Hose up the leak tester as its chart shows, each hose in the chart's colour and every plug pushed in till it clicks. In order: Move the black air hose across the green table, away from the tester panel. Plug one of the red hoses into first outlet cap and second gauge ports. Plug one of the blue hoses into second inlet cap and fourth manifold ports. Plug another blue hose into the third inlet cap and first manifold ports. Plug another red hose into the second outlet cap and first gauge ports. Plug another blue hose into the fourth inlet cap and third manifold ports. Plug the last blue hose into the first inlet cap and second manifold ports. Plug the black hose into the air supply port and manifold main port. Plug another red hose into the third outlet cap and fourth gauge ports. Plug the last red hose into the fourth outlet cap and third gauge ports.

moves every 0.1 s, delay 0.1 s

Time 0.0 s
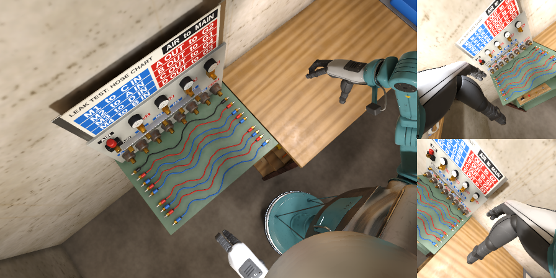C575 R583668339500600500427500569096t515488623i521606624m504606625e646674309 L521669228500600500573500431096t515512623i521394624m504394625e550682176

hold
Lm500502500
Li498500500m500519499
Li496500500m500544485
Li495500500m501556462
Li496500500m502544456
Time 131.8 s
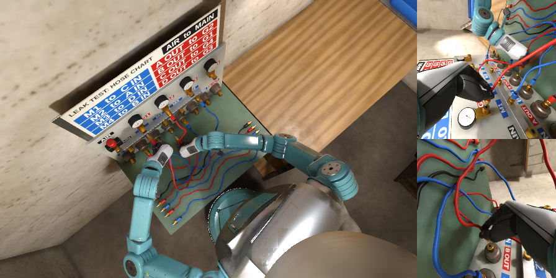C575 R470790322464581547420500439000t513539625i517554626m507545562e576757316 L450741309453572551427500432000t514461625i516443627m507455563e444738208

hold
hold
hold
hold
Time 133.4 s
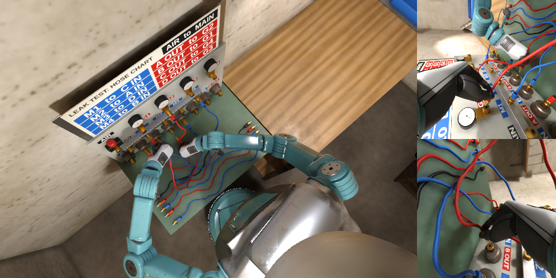C575 R470790322464581547420500439000t513539625i517554626m507545562e576757316 L450741309453572551427500432000t514461625i516443627m507455563e444738208

hold
hold
hold
hold
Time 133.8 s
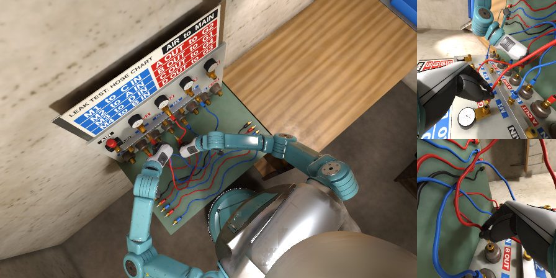C575 R470790322464581547420500439000t513539625i517554626m507545562e576757316 L450741309453572551427500432000t514461625i516443627m507455563e444738208

hold
hold
hold
hold
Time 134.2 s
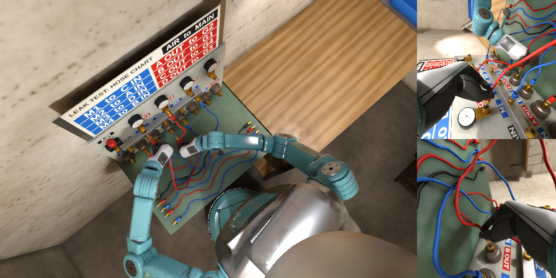C575 R470790322464581547420500439000t513538625i517554626m507545562e576757316 L450741309453572551427500432000t514461625i516443627m507455563e444738208

hold
hold
hold
hold
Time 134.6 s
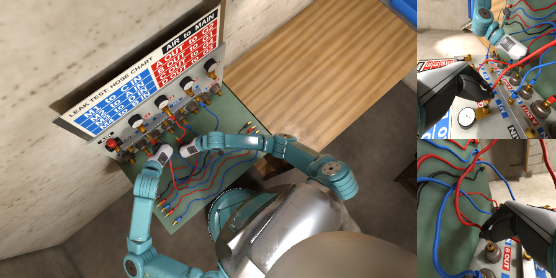C575 R470790322464581547420500439000t513538625i517554626m507545562e576757316 L450741309453572551427500432000t514461625i516443627m507455563e444738208

hold
hold
hold
hold
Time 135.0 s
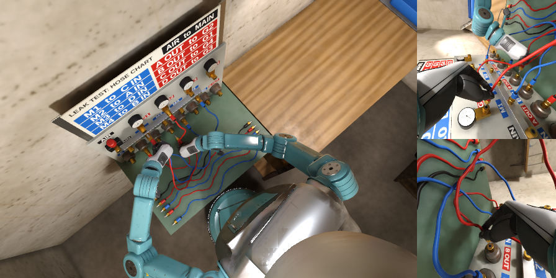C575 R470790322464581547420500439000t513538625i517554626m507545562e576757316 L450741309453572551427500432000t514461625i516443627m507455563e444738208

hold
hold
hold
hold
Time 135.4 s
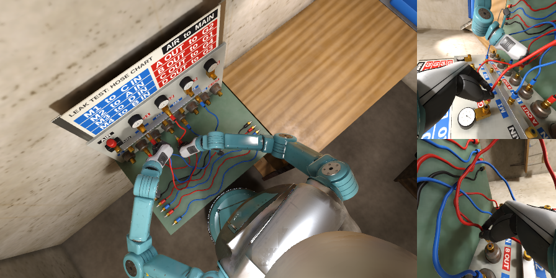C575 R470790322464581547420500439000t513538625i517554626m507545562e576757316 L450741309453572551427500432000t514461625i516443627m507455563e444738208

hold
hold
hold
hold
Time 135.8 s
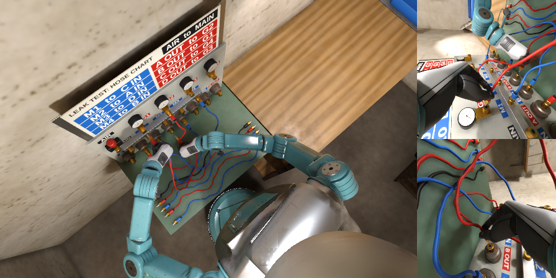C575 R470790322464581547420500439000t513538625i517554626m507545562e576757316 L450741309453572551427500432000t514461625i516443627m507455563e444738208

hold
hold
hold
hold
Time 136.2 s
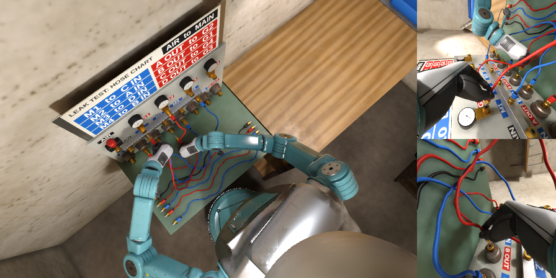C575 R470790322464581547420500439000t513538625i517554626m507545562e576757316 L450741309453572551427500432000t514461625i516443627m507455563e444738208

hold
hold
hold
hold
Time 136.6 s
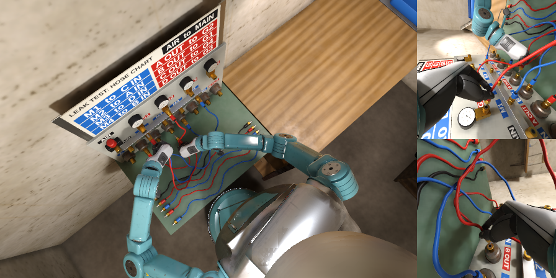C575 R470790322464581547420500439000t513538625i517554626m507545562e576757316 L450741309453572551427500432000t514461625i516443627m507455563e444738208

hold
hold
hold
hold
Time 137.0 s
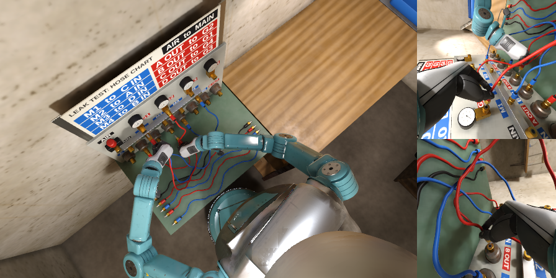C575 R470790322464581547420500439000t513538625i517554626m507545562e576757316 L450741309453572551427500432000t514461625i516443627m507455563e444738208

hold
hold
hold
hold
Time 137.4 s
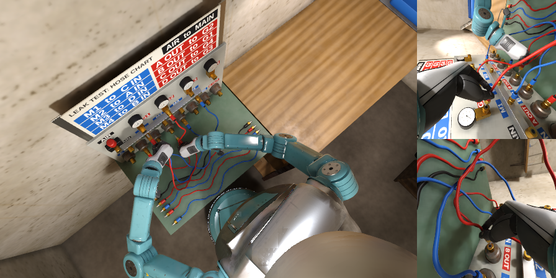C575 R470790322464581547420500439000t513538625i517554626m507545562e576757316 L450741309453572551427500432000t514461625i516443627m507455563e444738208

hold
hold
hold
hold
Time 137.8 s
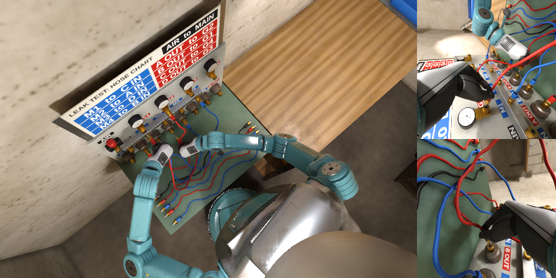C575 R470790322464581547420500439000t513538625i517554626m507545562e576757316 L450741309453572551427500432000t514461625i516443627m507455563e444738208

hold
hold
hold
hold
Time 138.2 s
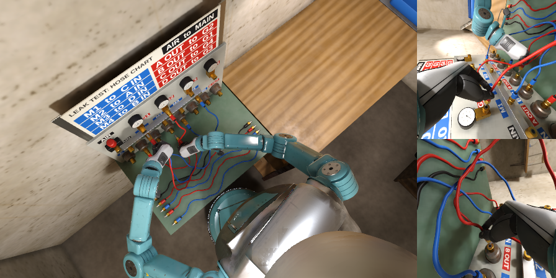C575 R470790322464581547420500439000t513538625i517554626m507545562e576757316 L450741309453572551427500432000t514461625i516443627m507455563e444738208

hold
hold
hold
hold
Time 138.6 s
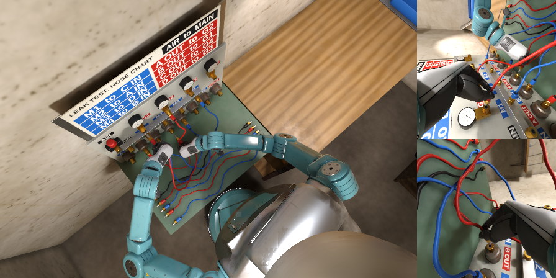C575 R470790322464581547420500439000t513538625i517554626m507545562e576757316 L450741309453572551427500432000t514461625i516443627m507455563e444738208

hold
hold
hold
hold
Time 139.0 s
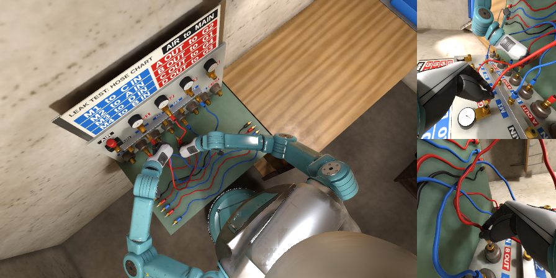C575 R470790322464581547420500439000t513538625i517554626m507545562e576757316 L450741309453572551427500432000t514461625i516443627m507455563e444738208

hold
hold
hold
hold
